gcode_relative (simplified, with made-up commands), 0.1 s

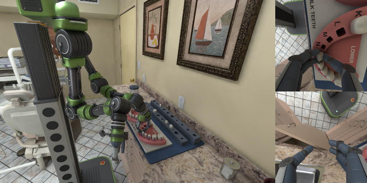R 201 -476 132, 0 0 -100, 49 87 0, 41, tips 0 -29 146, 12 28 146, -12 28 147. L 413 -279 62, -9 3 -100, 98 -15 -10, 4, tips 0 10 143, 12 -12 146, -12 -10 145. Base. Camera 108 -921 634, 35 86 -37, 93 -38 1

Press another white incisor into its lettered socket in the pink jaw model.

T2 G91 G1 X0.1 Y0.0 Z7.0 A0.0 B0.0 C0.0 S0.0
T2 M100 (thumb) 0.0 10.5 5.9
T2 M100 (index) 0.0 -10.0 4.2
T2 M100 (middle) 0.0 -9.3 4.1
